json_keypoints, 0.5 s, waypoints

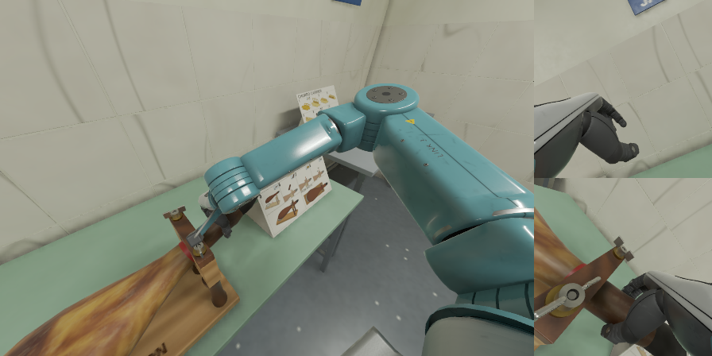R 465 -81 241, 3 -12 -99, 97 25 0, 53, tips 21 13 125, 23 81 126, 5 81 126. L 567 379 387, 62 -12 -77, -75 -36 -55, 22, tips 15 -21 124, 15 -73 126, 7 -44 74. Base. Head -28 37. Camera 145 -41 615, 70 -38 -60, -48 -88 0
{"right": {"points": [461.7, -67.0, 360.0, 429.6, -90.5, 241.0, 500.6, -72.5, 240.8], "thumb": [20.6, 12.8, 124.6], "index": [23.2, 80.8, 126.0], "middle": [4.6, 81.3, 125.8]}, "left": {"points": [491.9, 393.6, 479.3, 551.1, 371.4, 375.2, 582.5, 386.3, 398.3], "thumb": [15.0, -21.5, 124.2], "index": [14.9, -72.5, 125.7], "middle": [6.5, -43.9, 74.2]}, "base": [0.0, 0.0, 0.000], "head": [-0.497, 0.650]}

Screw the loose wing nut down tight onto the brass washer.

{"right": {"points": [460.1, -61.7, 416.2, 421.7, -86.1, 297.0, 505.7, -64.3, 297.0], "thumb": [15.3, 5.3, 124.5], "index": [21.2, 87.7, 125.0], "middle": [4.6, 87.0, 124.8]}, "left": {"points": [491.6, 393.3, 479.4, 551.7, 371.2, 375.9, 582.3, 385.8, 398.6], "thumb": [15.8, -21.4, 124.2], "index": [14.4, -72.5, 125.7], "middle": [6.5, -44.0, 74.4]}, "base": [0.0, 0.4, 0.001], "head": [-0.491, 0.650]}
